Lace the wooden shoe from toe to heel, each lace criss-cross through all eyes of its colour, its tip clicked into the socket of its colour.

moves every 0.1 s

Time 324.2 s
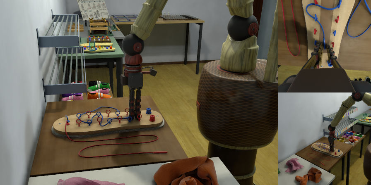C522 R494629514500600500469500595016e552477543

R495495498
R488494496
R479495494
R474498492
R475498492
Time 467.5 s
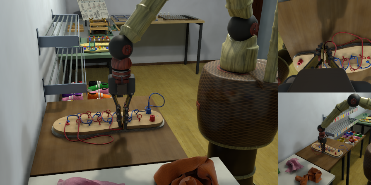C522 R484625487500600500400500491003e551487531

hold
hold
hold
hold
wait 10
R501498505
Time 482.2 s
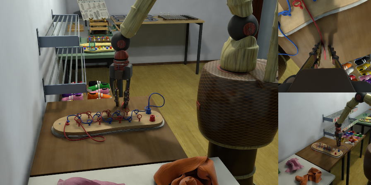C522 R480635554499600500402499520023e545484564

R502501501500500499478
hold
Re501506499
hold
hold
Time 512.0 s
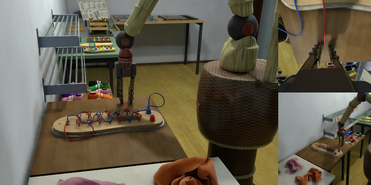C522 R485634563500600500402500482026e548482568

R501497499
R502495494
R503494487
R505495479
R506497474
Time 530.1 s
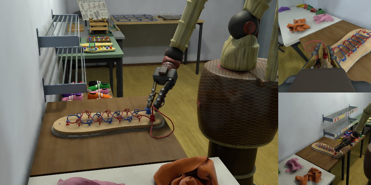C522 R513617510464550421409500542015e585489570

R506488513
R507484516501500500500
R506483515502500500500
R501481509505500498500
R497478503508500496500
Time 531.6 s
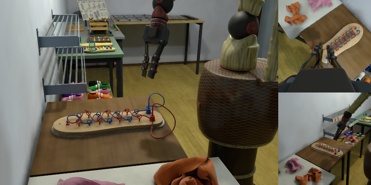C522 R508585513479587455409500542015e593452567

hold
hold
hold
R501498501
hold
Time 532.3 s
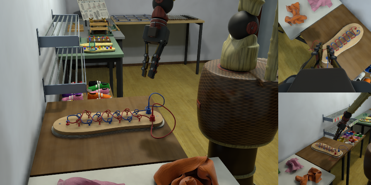C522 R508585513479587455409500542015e593452567

done
